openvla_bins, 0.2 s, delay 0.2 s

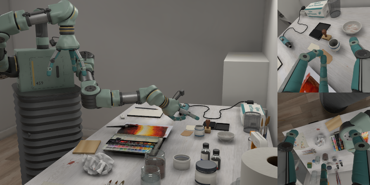R -286 -87 1273, 1 98 21, 89 -11 44, 142, tips 0 -82 147, 71 41 147, -71 41 147. L 231 117 1550, 71 44 55, 58 7 -81, 52, tips 0 82 147, 8 -5 147, -8 -5 147. Camera 552, -1 -98 -21

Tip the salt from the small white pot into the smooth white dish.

128 128 128 128 128 128 255 128 128 128 128 128 128 128 128 128 129 129 128 129 129 129 93 128 128 128 128 128 128 128 128 128
